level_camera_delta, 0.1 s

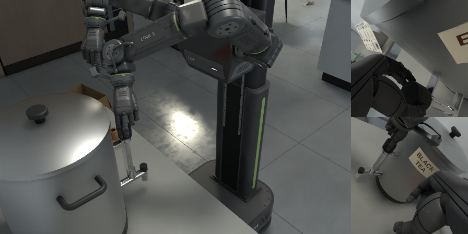R -257 532 1010, 0 100 0, -12 0 -99, 21, tips 13 16 105, 13 63 105, 6 36 62, -8 34 56, -18 32 50. L -169 605 785, 0 100 0, -13 0 99, 36, tips 13 -15 105, 20 -64 106, 5 -63 105, -8 -34 55, -18 -33 50. Base. Camera 875, -3 59 81, 100 4 0

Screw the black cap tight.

R501500500500500500501t500500500i500499500m500500500r500500500l500500500 L501500500500545500493t500498500i500506500m501502500r500500499l500500500 B500500500
